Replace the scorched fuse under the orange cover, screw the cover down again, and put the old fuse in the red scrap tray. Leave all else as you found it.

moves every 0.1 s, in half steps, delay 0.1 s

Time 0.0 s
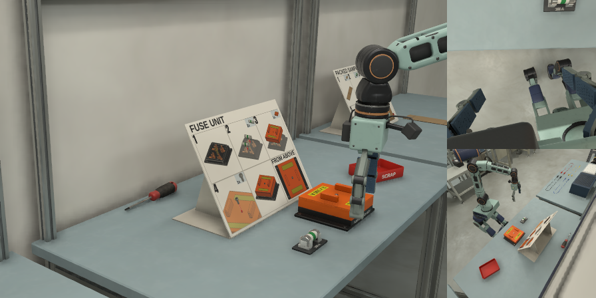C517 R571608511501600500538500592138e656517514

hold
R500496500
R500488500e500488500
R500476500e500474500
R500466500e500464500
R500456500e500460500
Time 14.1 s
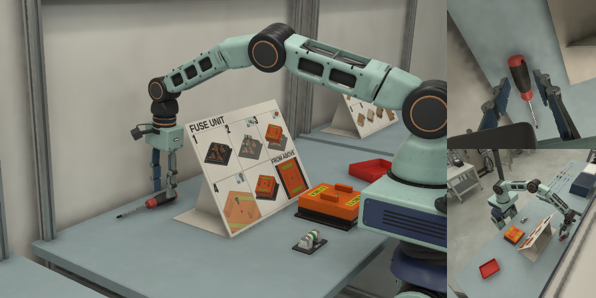C517 R460642618497600504572505430048e527538568

R498526500
R500518500
R500510502
hold
hold
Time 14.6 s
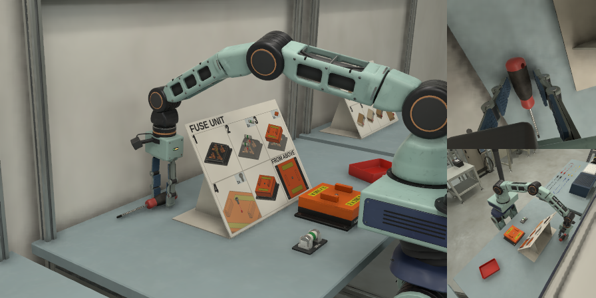C517 R459648619497600505572505430048e527542569

R500498498500500500460
R500498500500500500460
R500500500502500500460
R500500500500500500462
hold
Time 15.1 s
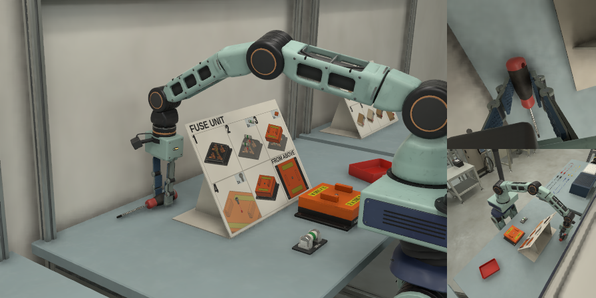C517 R459647619497600505572506430033e527542569

hold
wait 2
R500494500
R500486500
R500470494
R497456486
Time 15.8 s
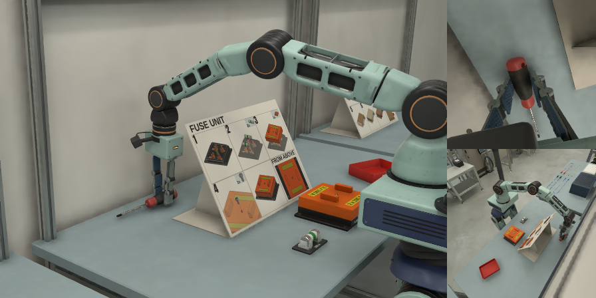C517 R459646619497600505572505430032e527541569

R488448471
R481450455
R470462434
R461476419
R454486411
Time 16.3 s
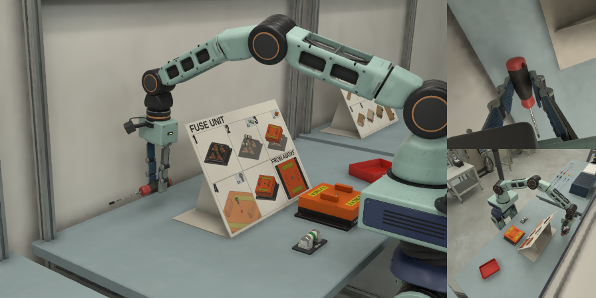C517 R455634609497600505572505430032e527532562

R454490407500498500500
R465492401498496500500
R477494400498492500500
R491496397496488498500
R501498396494484496500
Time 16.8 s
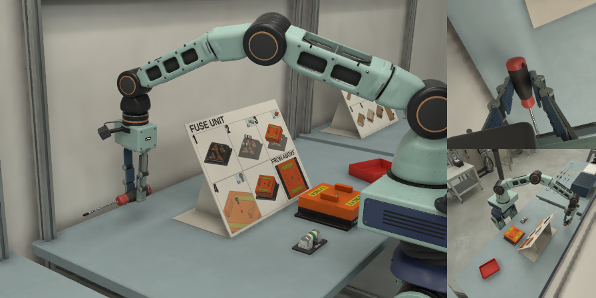C517 R445631582498600504574505433032e523531548

R511500397496484496500
R517500397496486496500
R525498397496486498500
R533498400498486500500
R539496400498488500500
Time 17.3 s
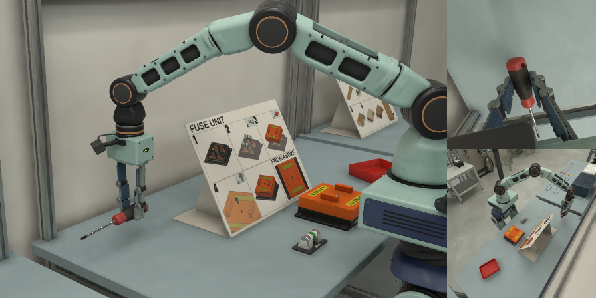C517 R449631554500600501583501444032e525522534

R541496399498488500500
R538496406498490500500
R534498416498490498500
R524498436498492498500
R515498459498496500500
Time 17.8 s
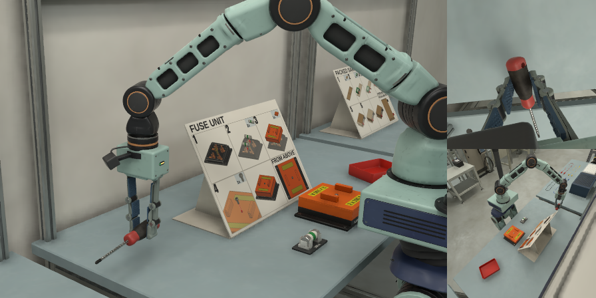C517 R460631528500600500588500453032e532511521

R507500482
hold
hold
hold
hold
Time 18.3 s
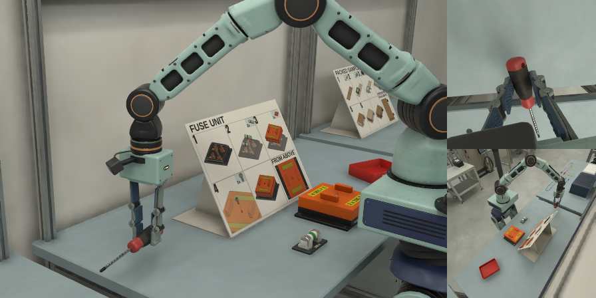C517 R462631522500600500589500455032e533510518

B495496500
B488490500
B479482500
B472476500
B466471500
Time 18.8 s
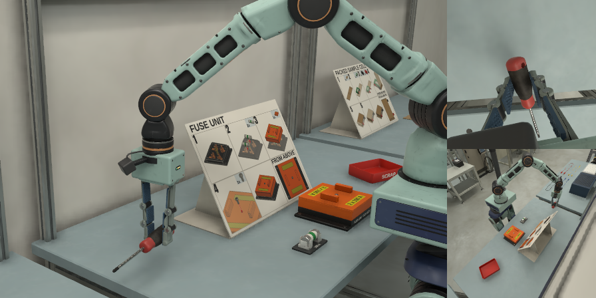C517 R470631523500600500589500455032e539510519

B463469500
B461468500
B461468500
B465470500
B469474500
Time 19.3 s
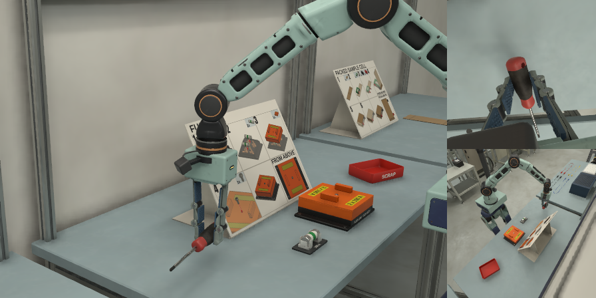C517 R497631525500600500589500455032e566510520

B475479500
B483485500
B492492500
hold
hold
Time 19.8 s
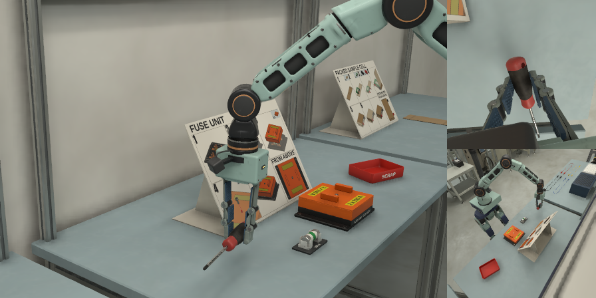C517 R510631526499600500589500455032e582510522

R500500500
hold
hold
hold
R502518500
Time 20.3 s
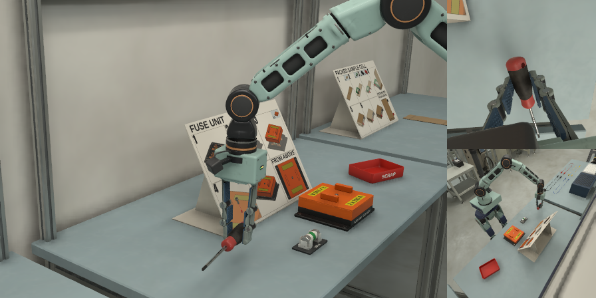C517 R510631526500600500589500455032e581510522

R502538498
R502556498
R502562498
R502554498
R502540500
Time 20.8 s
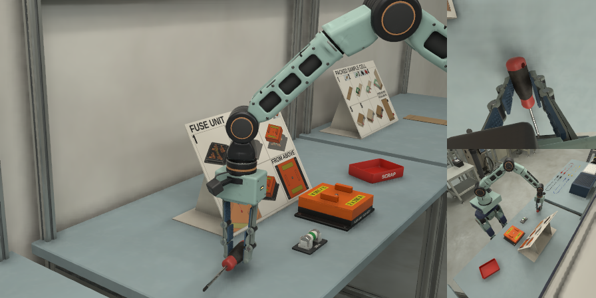C517 R511643526500600500589500455032e577515521

R500522502
R500512500500500500513
R500506500
hold
hold
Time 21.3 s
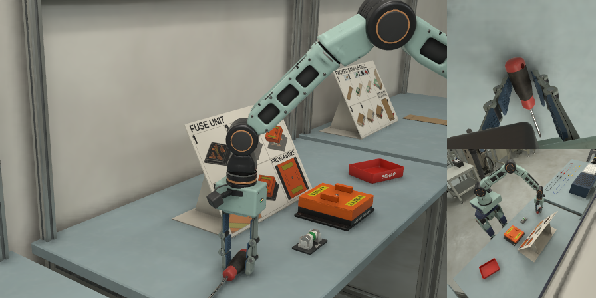C517 R511648526500600500589500455046e575519521

hold
hold
R500498502496496504500
R502496502487492507500
R502494504475494512500
R504494504463498516500
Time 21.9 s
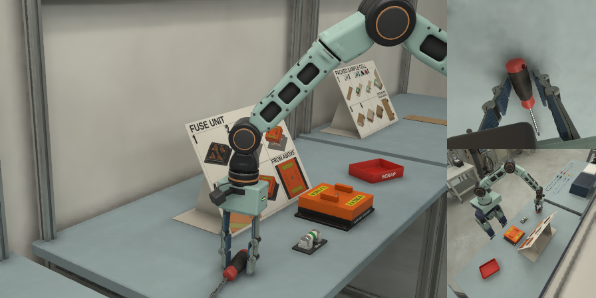C517 R511648526497600495590501457045e576517525

R504494506459500517500
R504496506459500519500
R502498504459500519500
R502498504457500519500
R502500504457500519500
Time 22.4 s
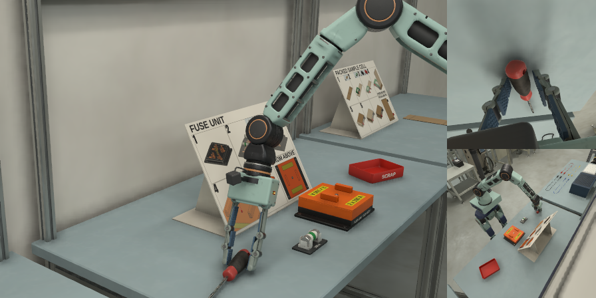C517 R511647527482590461591500458045e580516558

R504502504457500519500
R504504502457500519500
R502504502457500519500
R500506502457500519500
R502506504459500519500
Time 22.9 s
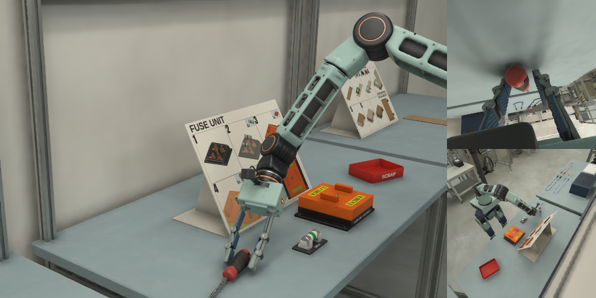C517 R512647528468564430591500458045e590536592

R502506504467500518500
R502506502475502512460
R500504498486502505460
R500500500496500502460
R500500500500500500464
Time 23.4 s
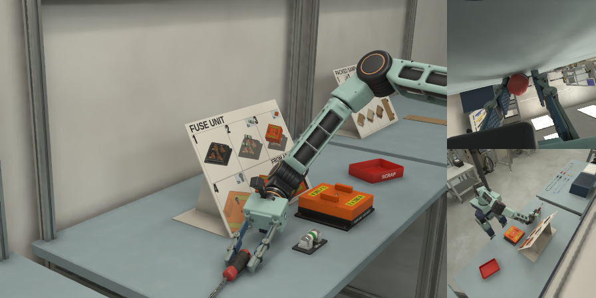C517 R512648529461539416591500458035e598557604

R500500500500500500500
hold
hold
hold
R500486500
R502466500
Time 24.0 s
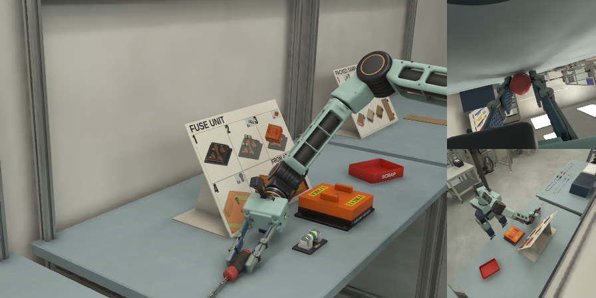C517 R512648529461538416591500458033e598557604

R508440507504502498500
R513420517506506496500
R520406527510510495500
R526406534515514493500
R533412540517516489500
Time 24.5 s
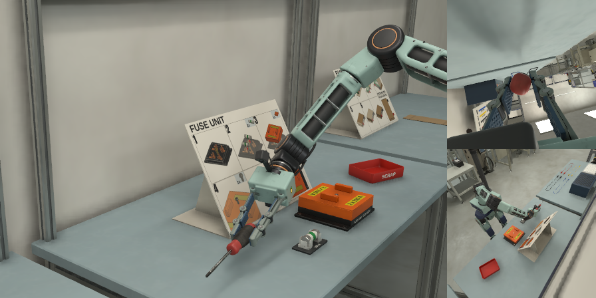C517 R515631532458544421588500453033e604538605

R539422545519518485500
R544436553521522483500
R548448559523524482500
R548454561523524480500e548392415
R548458559522524477500e539406402
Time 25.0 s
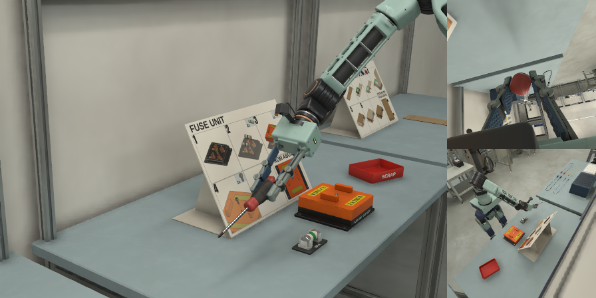C517 R526611546451565442577500436033e621502592

R546462559522524477500e531420396
R544462557520522477500e527434396
R544464553518522475500e522450407
R544466555518524475500
R542468555518524477500
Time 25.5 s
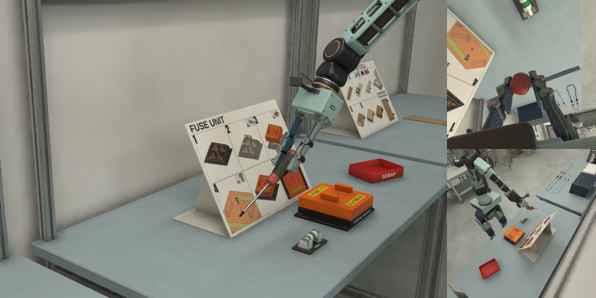C517 R539601561457584467561500420033e630481565

R540472553516522475500
R542474553514522475500
R540476553512522475500
R542478553510522475500
R542480555510522473500
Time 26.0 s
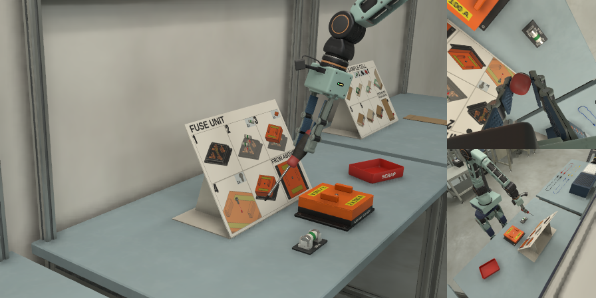C517 R551593576473595488542500409033e635476551

R542484553510522473500
R543486551508522472500
R544488553508522470500
R544490553506522470500
R544490553504522470500
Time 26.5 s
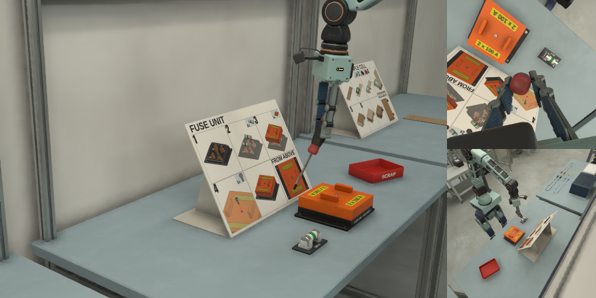C517 R563588590496600499522500402033e632477551

R544494553504522472500
R544500553504522472500
R543504549502522472500
R535514540499518478500
R522520528501510486500
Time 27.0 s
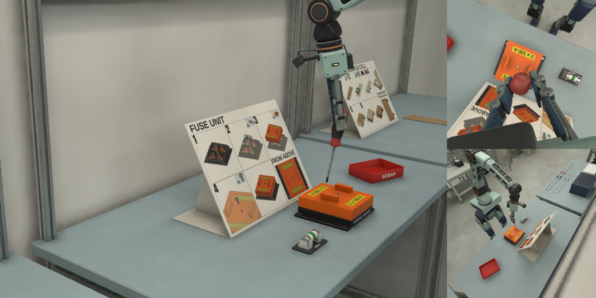C517 R576587605523597500500500400033e624481559

R511516513501504492500e489512519
R504510502
hold
hold
R500500500
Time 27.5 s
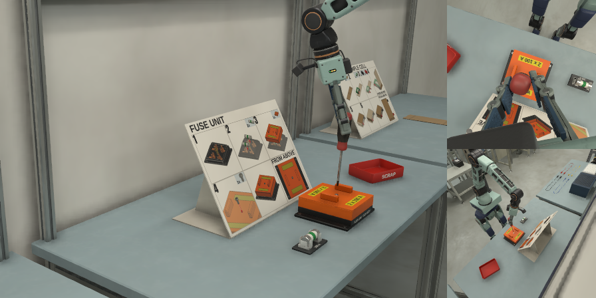C517 R579591608530595498495500400033e621484563

hold
R498502500500502500500
R492512501498502496500
R486522503496502494500
R490522503
R500518500
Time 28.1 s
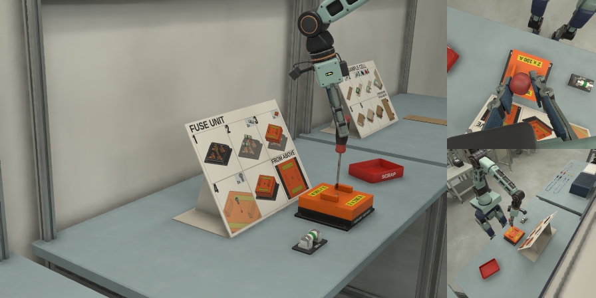C517 R577593609533594497494498400033e617486565

R508514499
R506514498
R502512500
R500512500500496500500
R498510498500476500500
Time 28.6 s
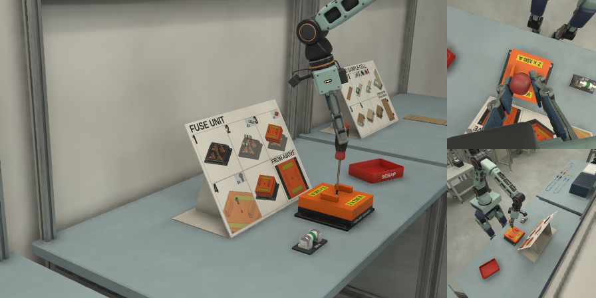C517 R578597609533594496494498400033e616487566

R498510498500450500500
R500510496500420500500
R500510496500396500500
R502510496500386500500
R502510496498388500500
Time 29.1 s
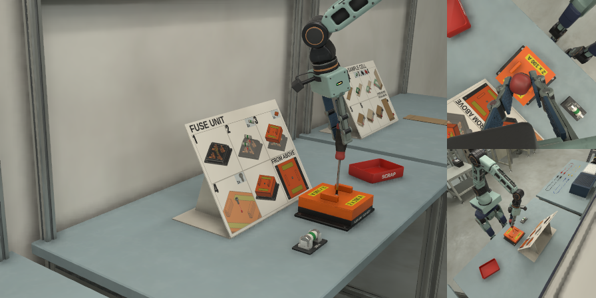C517 R578597608529594516549499413033e620483560

R502510498496388498500
R502508500496390496500
R502508502496402498500
R502508502494416498500
R500508502494426496500
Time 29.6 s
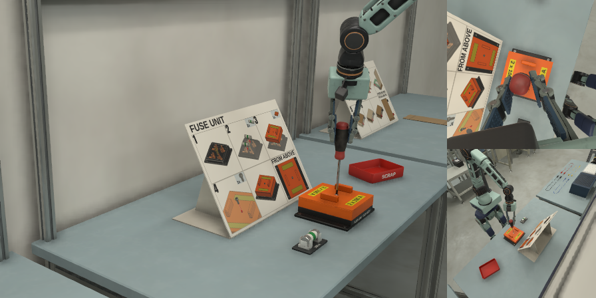C517 R579597608502594533600500495032e635476551

R500508500492434495500
R502508498492434493500
R502508498492434493500
R502508498495428492500e514502527
R502508500495424490500e512504535
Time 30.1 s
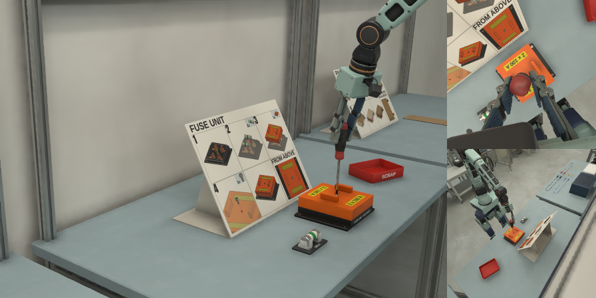C517 R578597608485596522582499558033e642475550

R504508502495414488500
R504508502497408486500
R506508502499398484500
R506508504501392484500
R504508504505386484500
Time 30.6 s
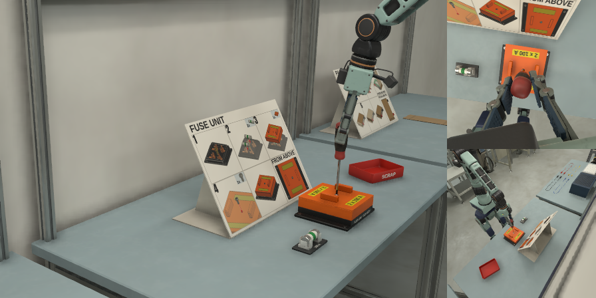C517 R578597608483598503512499599033e645477560

R500508504507388484500
R498508502511388487500
R498508502513388489500
R500508502515388493500e507510520
R500508502514388495500e513508517
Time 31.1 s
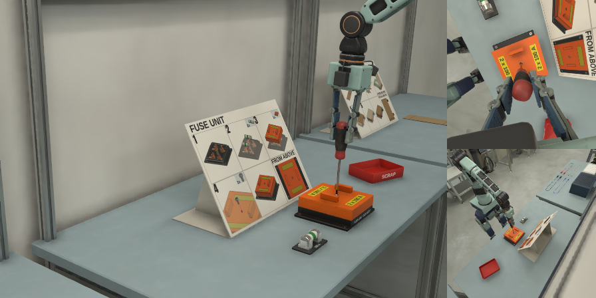C517 R578597609496600497418499558033e644481572

R498508502510386499500
R498508500502390500500
R500508500500410500500
R500508500498434500500
R500508500498466500500
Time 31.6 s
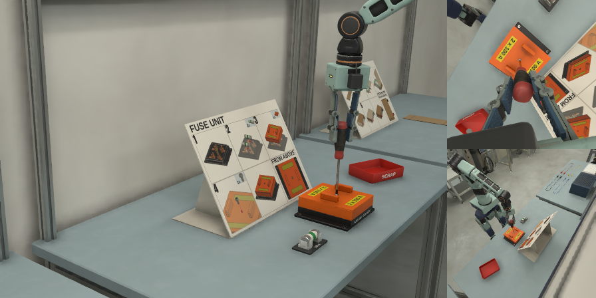C517 R578597609499600500407499463032e649484578

R500508500500488500500
hold
hold
R502496500
R504486498502508502500
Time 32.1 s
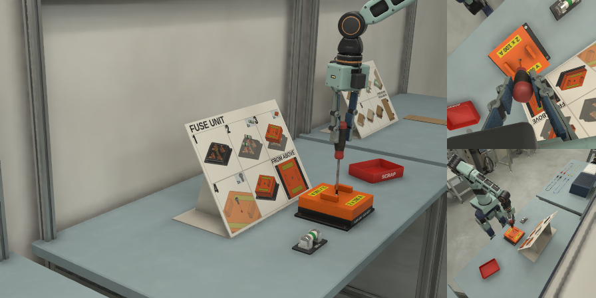C517 R578597609499600500414499449032e650485579

R504482498502548502500
R502488498500590500500
R500496500498610500500
R500498502500612500500
R502498500500614500500
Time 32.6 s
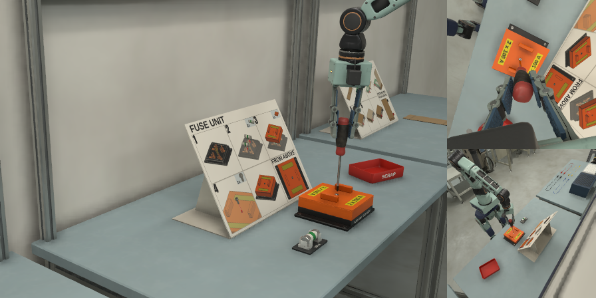C517 R579595609498600501400498504032e647481571

R500498498500614500500
R500500500500612500500e485496487
R500500500500612500500
R502500500500612500500
R500500498500614502500
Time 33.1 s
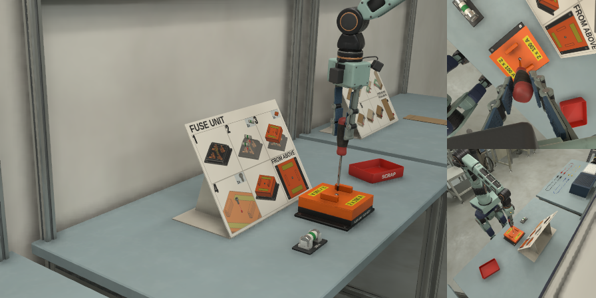C517 R579595609501600503457498590032e642479566

R500500500500614502500
R500500500500614500500
R498500500498612500500
R498500498500612502500
R500500500500612502500
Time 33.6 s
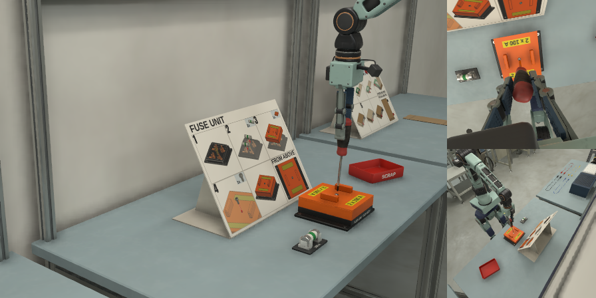C517 R579595608503600501560498580032e637479563

R500498500500614500500e494500498
R500500500500616500500
R500500500500614502500
R500500500500614502500
R500500500500612500500
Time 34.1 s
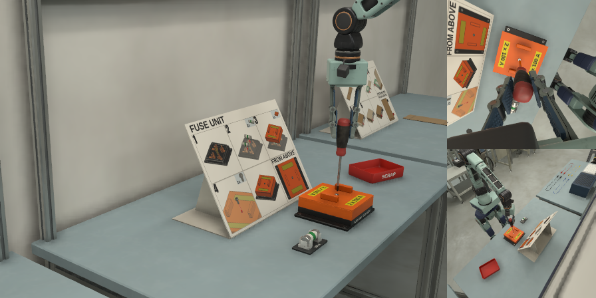C517 R579595608502600498599498484032e635479561

R500502500500612500500
R500502502500606502500
R500502500500566502500
R500500500500522500500
hold
